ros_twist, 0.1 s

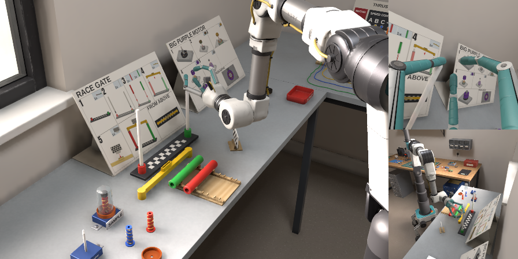R 151 -892 245, 16 -99 4, -99 -16 -4, 31, tips 0 -22 199, 19 11 200, -19 11 200. Base. Camera 631 589 957, -27 -82 -51, -95 31 1

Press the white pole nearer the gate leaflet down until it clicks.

twist: {linear: {x: -0.004, y: 0.005, z: 0.014}, angular: {x: 0.00, y: 0.00, z: 0.00}}
gripper: {position: 0.032}
thumb: {thumb_x: 0.000, thumb_y: -0.032, thumb_z: 0.000}
index: {index_x: 0.026, index_y: 0.016, index_z: 0.000}
middle: {middle_x: -0.023, middle_y: 0.008, middle_z: 0.000}
cmd_vel: {linear: {x: 0.001, y: 0.004}, angular: {z: 0.00}}
